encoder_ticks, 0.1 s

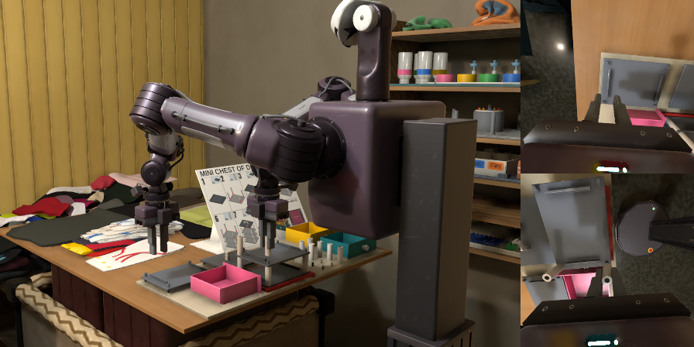R joints 110 9 -109 113 -69 12 103, 355 19 137, -1 0 -100, -100 0 1, 15. L joints 109 30 -126 81 -66 20 -40, 566 217 116, 0 0 -100, 0 -100 0, 22. Torso joints 784. Base. Camera -620 990 554, 71 -69 -17, -70 -72 0
3295,2149,812,3330,1269,2186,3220,15,3287,2386,609,2965,1298,2277,1590,22,784,0,0,2048

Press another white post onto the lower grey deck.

3293,2146,812,3327,1269,2185,3220,0,3287,2386,609,2965,1298,2277,1589,22,784,0,0,2048
